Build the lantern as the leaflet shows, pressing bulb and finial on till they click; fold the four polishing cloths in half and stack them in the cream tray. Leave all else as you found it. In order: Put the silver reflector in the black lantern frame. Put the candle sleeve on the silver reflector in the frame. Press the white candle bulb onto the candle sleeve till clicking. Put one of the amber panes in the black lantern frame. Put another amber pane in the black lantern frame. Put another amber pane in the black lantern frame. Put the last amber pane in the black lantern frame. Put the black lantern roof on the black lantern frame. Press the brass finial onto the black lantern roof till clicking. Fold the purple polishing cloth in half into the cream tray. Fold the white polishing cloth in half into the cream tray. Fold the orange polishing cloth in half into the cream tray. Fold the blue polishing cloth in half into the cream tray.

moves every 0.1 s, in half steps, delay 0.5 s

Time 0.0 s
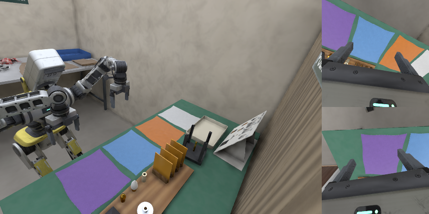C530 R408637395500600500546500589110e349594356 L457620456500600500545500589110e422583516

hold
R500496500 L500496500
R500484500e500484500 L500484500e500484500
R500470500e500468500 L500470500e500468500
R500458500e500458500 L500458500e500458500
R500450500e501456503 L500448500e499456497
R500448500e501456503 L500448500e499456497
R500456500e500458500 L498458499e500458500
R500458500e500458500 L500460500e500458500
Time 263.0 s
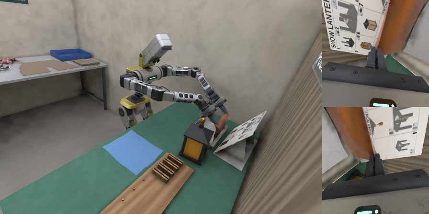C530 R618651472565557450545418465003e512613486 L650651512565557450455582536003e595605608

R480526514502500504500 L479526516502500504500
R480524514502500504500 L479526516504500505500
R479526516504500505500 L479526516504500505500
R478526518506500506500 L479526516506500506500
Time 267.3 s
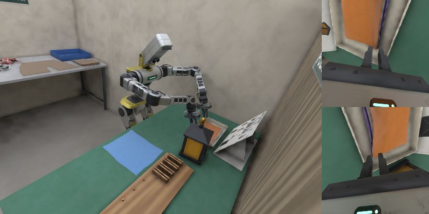C530 R589676495530593478573463443017e506617480 L621675535530593477427538557016e596605617

R500500500
hold
R495498502502500501536 L493498501500500500536
R483496502 L481496501e498488499
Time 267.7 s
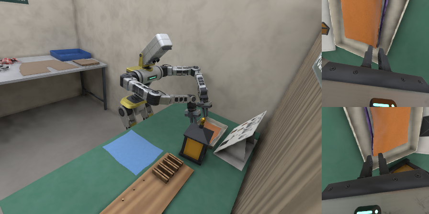C530 R588675495529593478574464443017e506617479 L621675535528593478427536558016e596604617

R467492502501500503500 L464492503502498504500
R451490502502498504500 L448490503504498505500
R437488501505498507500 L435488505504498505500
R428486498505498507500 L425486503505496507500
R426488493505494507500 L418488499505494507500
R429492483507490508500 L416492494507492508500
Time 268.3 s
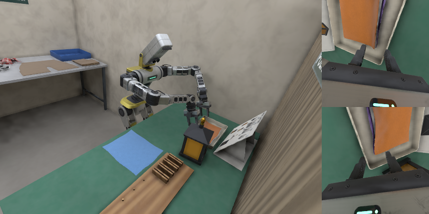C530 R584674495528594479574465443053e504616477 L616674536528594479426535558052e596603617

R436498475506488510500 L416496487507488508500
R442500465506486510500 L418500479506484510500
R446502458506482510500 L420504475506482510500e490490441
R447504456506480510500 L418506474506482510500
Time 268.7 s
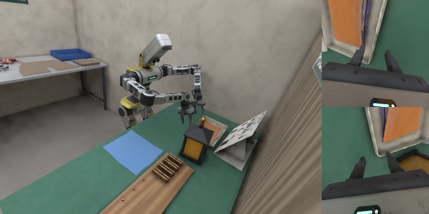C530 R569671495524595483577470444053e494614469 L600671536524596483423529557052e595600615

R449506457506482510500 L417504471504482509500
R450506455504482509500 L417504471504480509500
R450504455503480511500 L418506470503480511500
R450504458503480511500 L417506469503482511500
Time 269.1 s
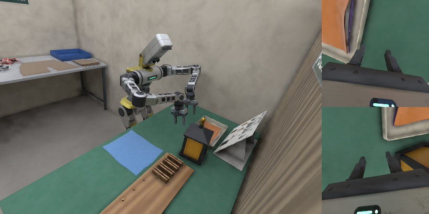C530 R556671488519598489585478452053e481614462 L582671532519598490415521549052e594598604

R452504459503482511500 L417504469503482511500
R450504458503482511500e460494493 L417504469503480511500e486506464
R454504460503482511500e464492495 L423504470503482511500e467502445
R460502466502484508500 L432504473502486508500e469502450
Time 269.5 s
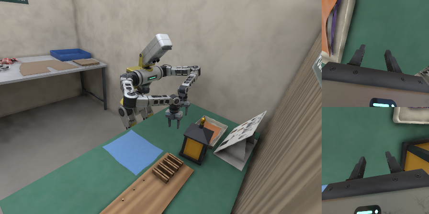C530 R545672478513599495592486464053e469614458 L564672526513599495408514536052e590598590

R467502472501488507500 L446502478502488505500
R474504481501490507500 L459502484502490505500
R482502487 L470502488500492504500
R489500491501496503500 L480502491
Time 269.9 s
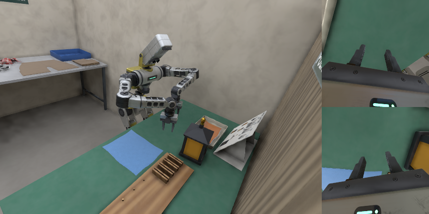C530 R534673469505600499597495478053e460614457 L546673520505600499403505523052e583600577

R494500494 L489500496499498502500
hold
hold
hold
